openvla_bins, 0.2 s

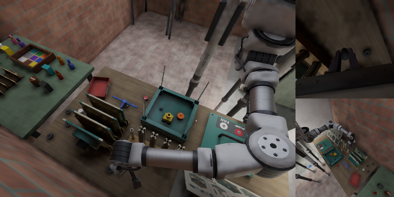R -81 281 611, -3 54 84, -73 56 -38, 19. Base. Camera 748, 3 -54 -84

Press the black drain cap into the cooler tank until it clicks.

129 108 97 128 128 128 24 128 128 128
